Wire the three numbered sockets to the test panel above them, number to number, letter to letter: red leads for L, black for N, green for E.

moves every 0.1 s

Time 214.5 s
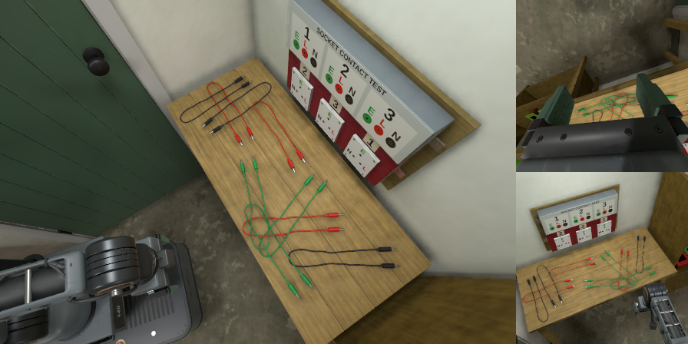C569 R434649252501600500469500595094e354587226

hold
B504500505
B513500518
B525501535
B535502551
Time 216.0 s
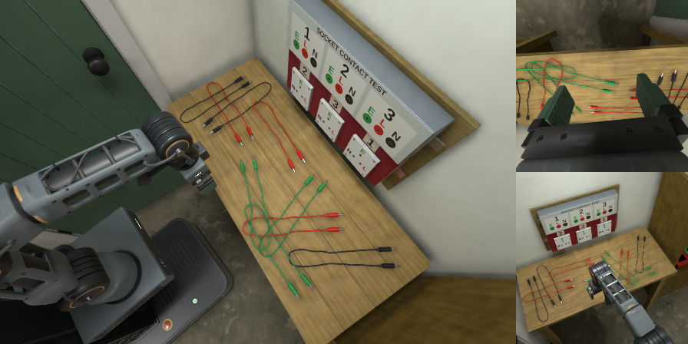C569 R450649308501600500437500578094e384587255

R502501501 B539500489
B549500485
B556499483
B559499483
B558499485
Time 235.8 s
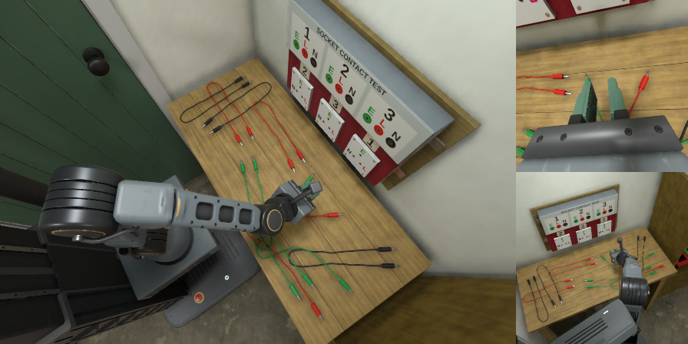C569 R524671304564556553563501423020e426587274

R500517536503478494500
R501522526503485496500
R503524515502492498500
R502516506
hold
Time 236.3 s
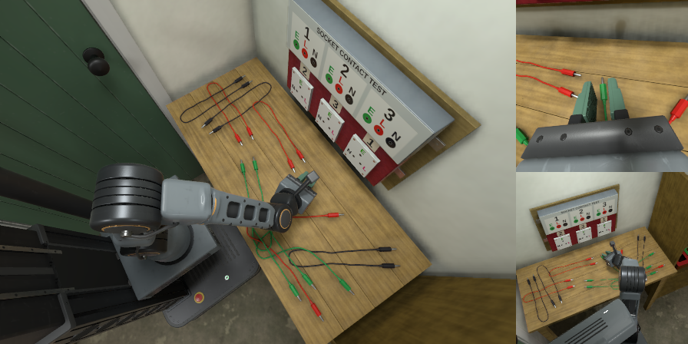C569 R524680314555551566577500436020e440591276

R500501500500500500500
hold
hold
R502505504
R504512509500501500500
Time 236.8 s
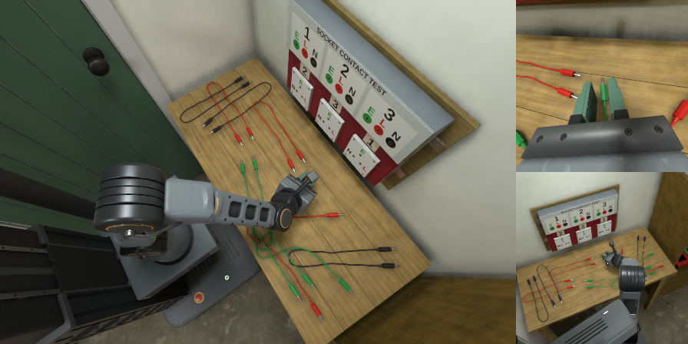C569 R525682315555551566577500436020e442592276

R504518508500502500500
R502519503
R501516501
R500511500
R500506500
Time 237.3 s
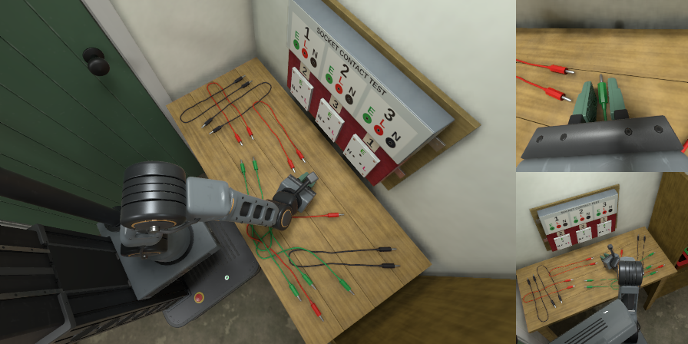C569 R526690317556550566576500435020e449596278

hold
hold
R500503500500500500480
hold
hold
hold
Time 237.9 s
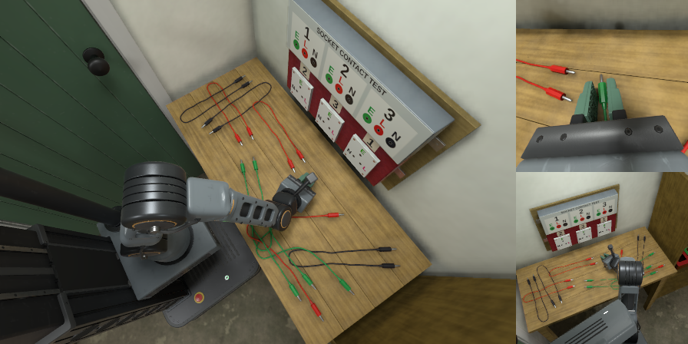C569 R525690317557549566576500435013e449596278

hold
hold
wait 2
R498491500499499500500
R494480500499496500500
R481475502500488500500
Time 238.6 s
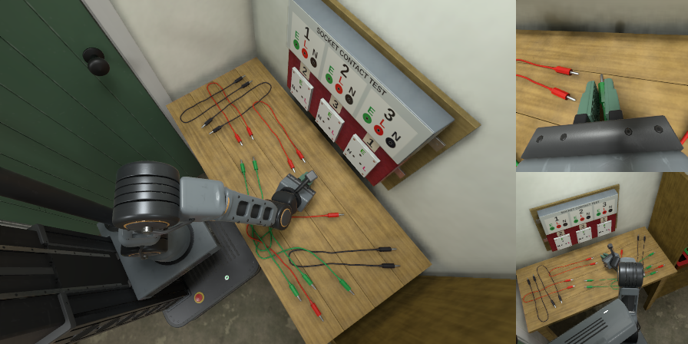C569 R524686317555550567578499437011e445594277

R469478503500480500500
R460483504500475500500
R455487504500471500500
R453491503500470500500
R453494503500470501500
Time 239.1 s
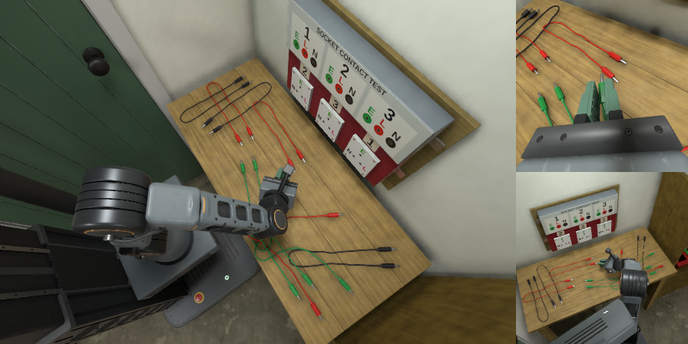C569 R503677318519550584598498479011e435590274

R453498503500470501500
R453501503500470501500
R453504502500470501500
R453506502500469501500
R454510501500470501500
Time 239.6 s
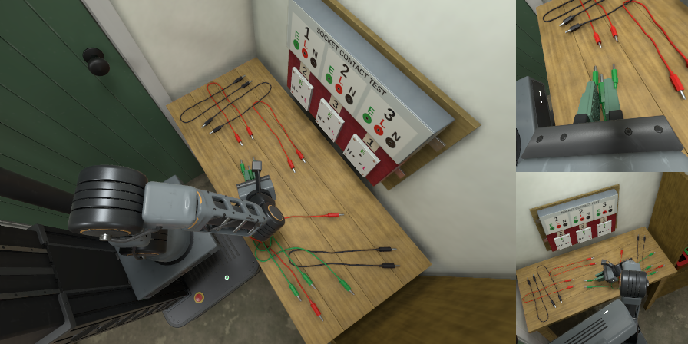C569 R477678318471551581594500533011e435589275

R456513501500472501500
R463516500501475501500
R471519500501480500500
R483520500500488500500
R493517500
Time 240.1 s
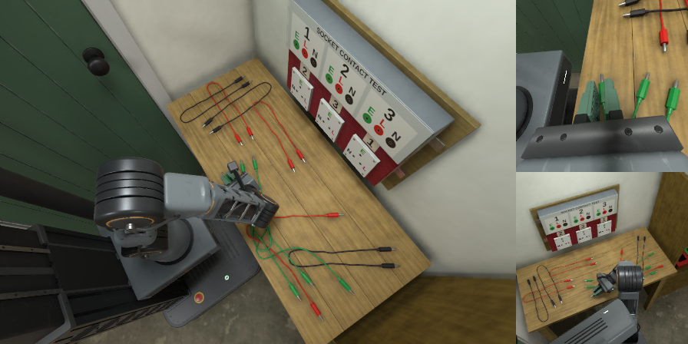C569 R460687318441550564574500568011e442592278

R499510500
hold
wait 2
R500500500500500500510
R500500500500500500509
hold
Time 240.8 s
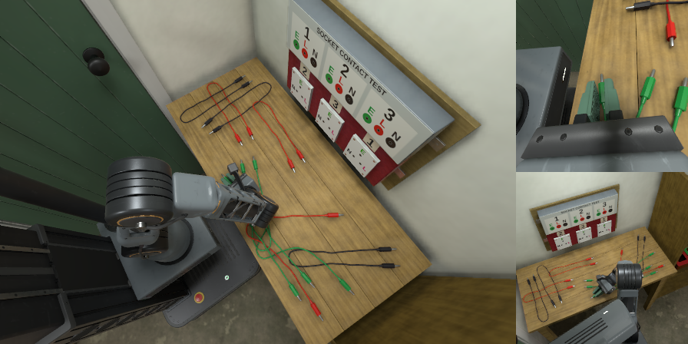C569 R459690318441550563573500568011e444593279

hold
hold
hold
hold
hold
R501489500
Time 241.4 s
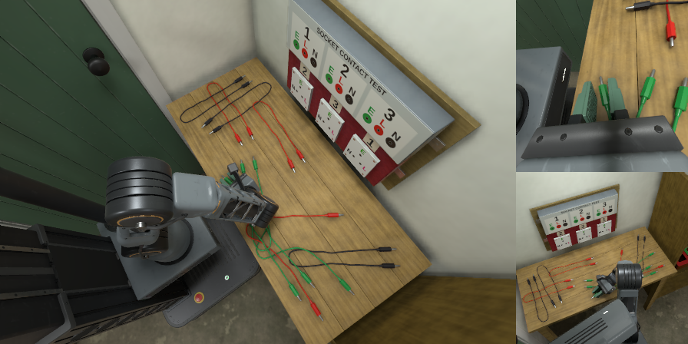C569 R459689318441550563573500568020e444593279

R504477501500502500500
R514470504500508500500
R527468507500516500500
R537473510500522500500
R543480512500525500500
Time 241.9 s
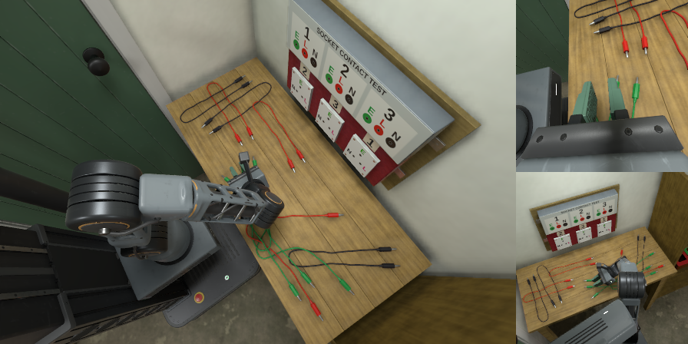C569 R472674322460551576588500547020e433589276

R542493513501524500500
R535505514501522500500
R521517512500514500500
R507522508
R501515504500501500500
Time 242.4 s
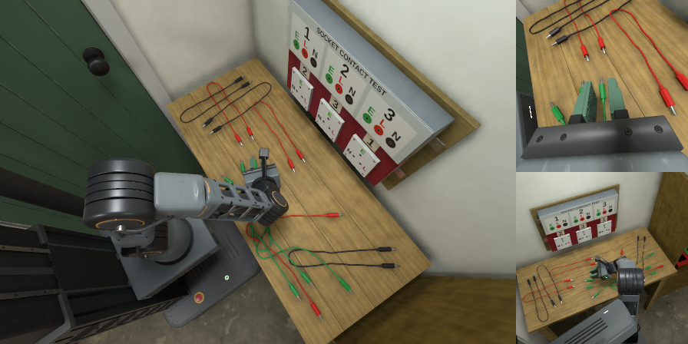C569 R485679328480550584597500522020e438591277

R500506501
hold
hold
R496506505500501500500
R492513510
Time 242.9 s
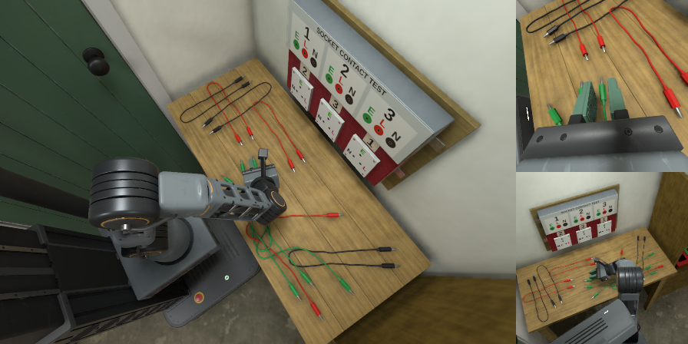C569 R483682330481550584598500522020e439591278

R493519509500501500500
R496521505
R499517502
R500512500
R500506499
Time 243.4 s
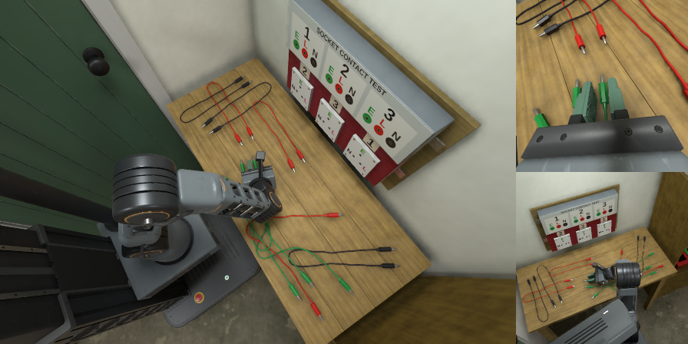C569 R482690332482550585598500521020e446594280

hold
hold
R500502500499500500480
hold
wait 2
R500502500
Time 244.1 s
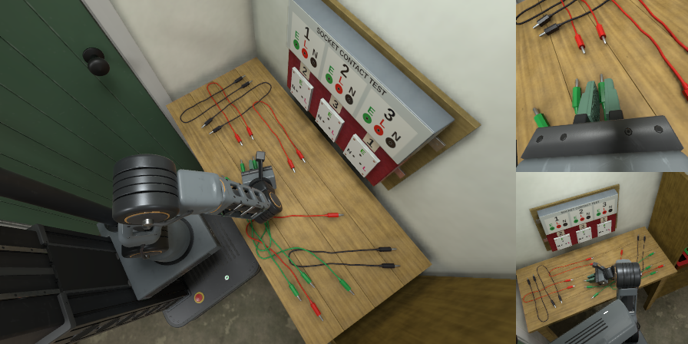C569 R482690332482550585598500521011e446594280

hold
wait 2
R502491498499503500500
R504481494498507501500
R509477485497514502500
R515480476496521503500
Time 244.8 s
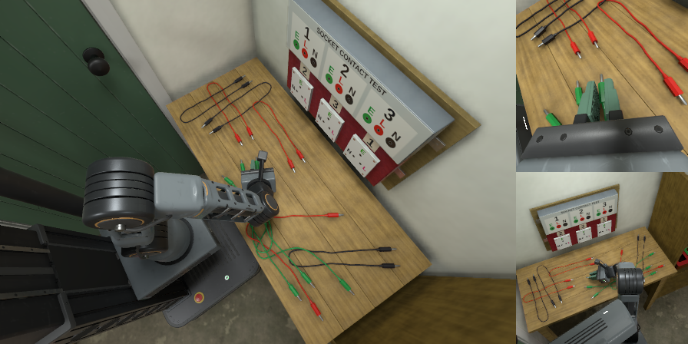C569 R485682327494553585600502505011e438590278

R519484470495526503500
R521487467495528503500
R522490465494529504500
R523491464494530504500
R523492463494529503500
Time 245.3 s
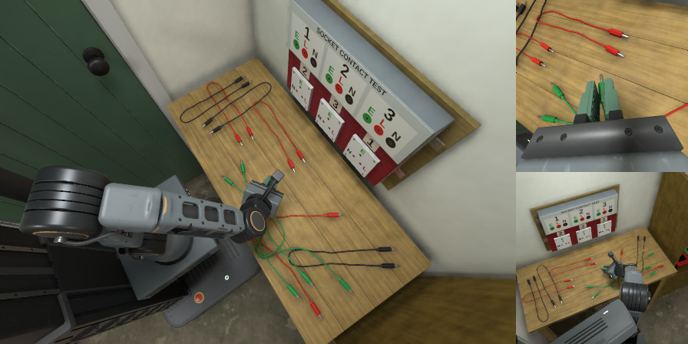C569 R497676309534562571588506453011e421586273

R523493462495529503500
R523494461495530503500
R523495460494530503500
R523496460494530502500
R522497460495530502500
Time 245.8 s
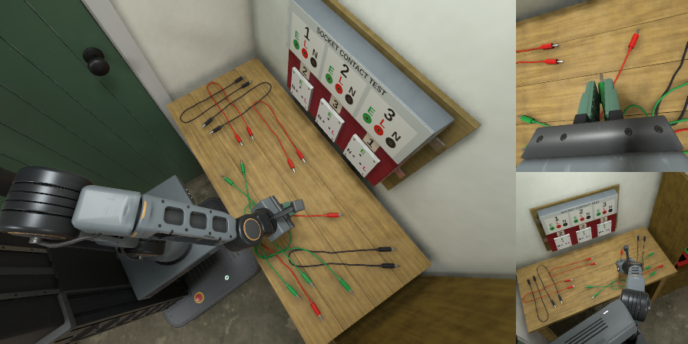C569 R510673287562569537549504413011e413586273

R521498459495530501500
R521500458495530500500
R521502457495531500500
R520503458495530499500
R519504459496529497500
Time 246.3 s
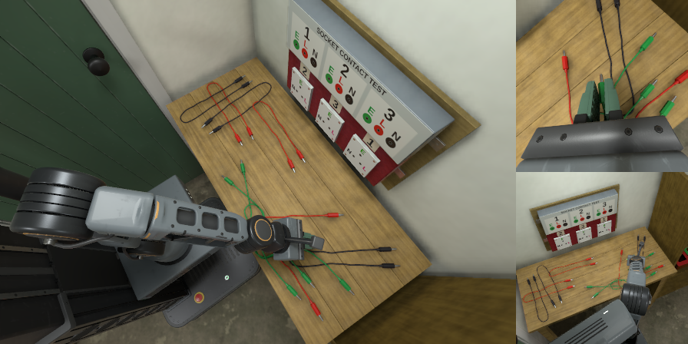C569 R522673264571570493494496400011e419586273

R518506461496528495500
R518508461496528494500
R517510460496528492500
R516514459496528491500
R515516461496528491500
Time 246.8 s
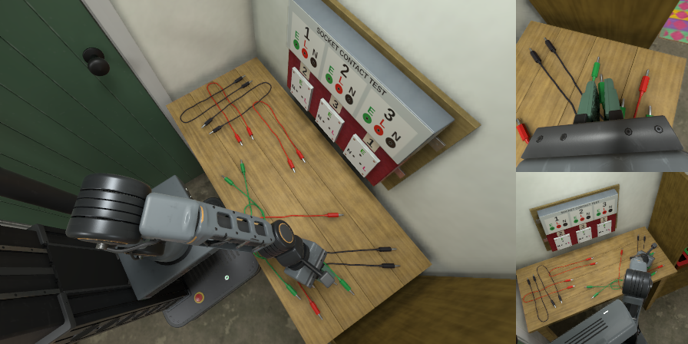C569 R531679242566558453444496417011e436590271

R513519466496525491500
R510520472496521492500
R506520482497513495500
R503519493499506498500
R501513498
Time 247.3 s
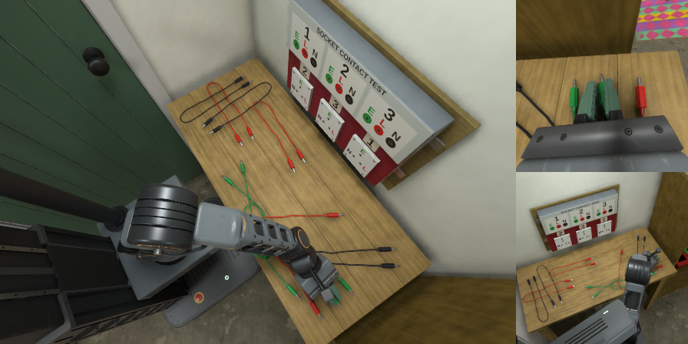C569 R535689232556550434423500436011e453598270

hold
hold
hold
R500500501500500500510
R500500500500500500508
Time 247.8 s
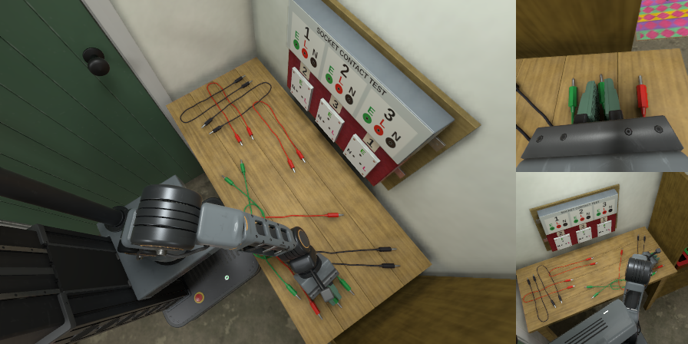C569 R535689232556550434423500436011e454599270

R500500500
hold
hold
hold
hold
R501490501500499500500
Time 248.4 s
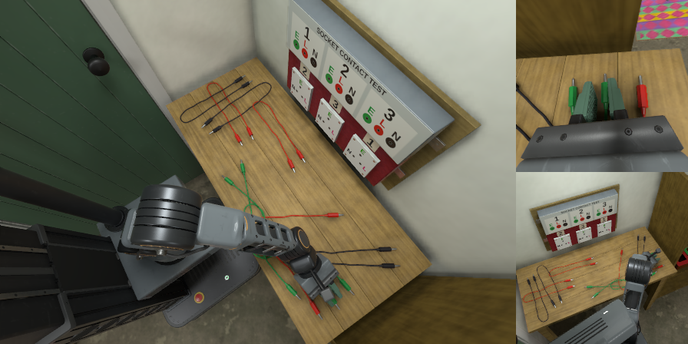C569 R535689232556550434424500436019e454599270

R504479502500497500500
R512472508502491502500
R523471515503485505500
R531473521504479506500
R534479525505476506500
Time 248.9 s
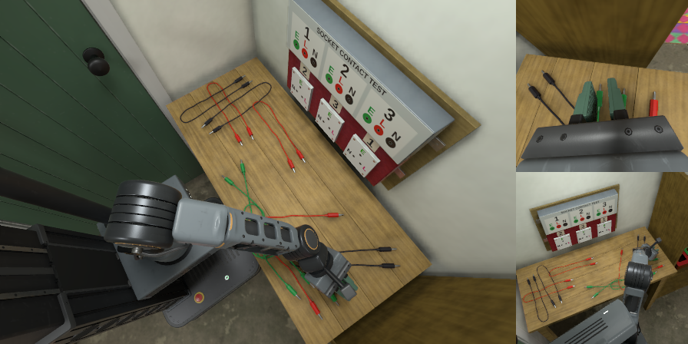C569 R544676238565556449439498421019e446594270

R534484526504474505500
R534488526503474503500
R529492523502477500500
R525496521502479498500
R523499520501480497500
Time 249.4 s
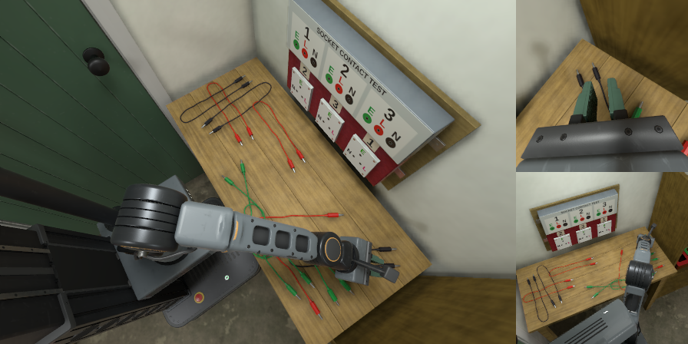C569 R560670252578561484480500402019e449596269

R523503521500481495500
R521508520500483493500e517512497
R518514517500486491500e521508496
R517518510499490491500
R511525504498496495500
